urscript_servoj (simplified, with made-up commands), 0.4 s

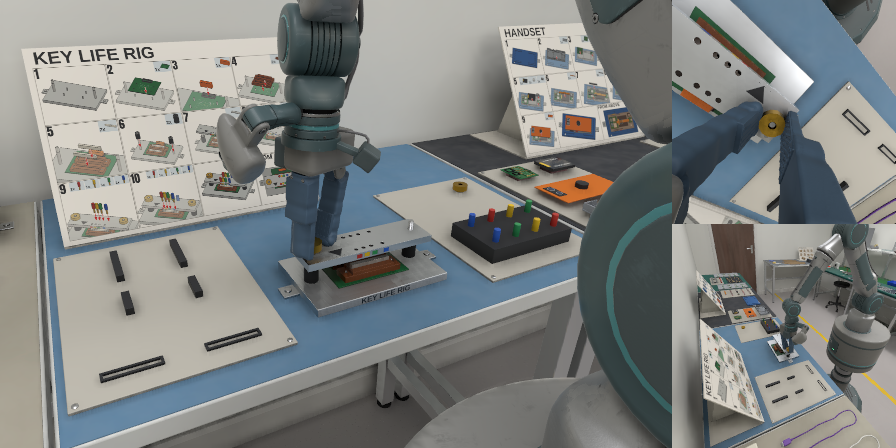R joints -18 33 115 8 34 -34, 480 161 65, -6 6 -100, -71 70 9, 25. Torso joints 172. Base. Camera -105 198 396, 88 -11 -45, -12 -99 2
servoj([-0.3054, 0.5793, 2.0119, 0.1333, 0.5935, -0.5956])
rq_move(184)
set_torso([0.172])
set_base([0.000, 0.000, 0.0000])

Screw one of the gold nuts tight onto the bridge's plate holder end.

servoj([-0.3066, 0.5655, 2.0388, 0.1601, 0.5027, 0.3105])
rq_move(209)
set_base([0.000, 0.000, 0.0002])
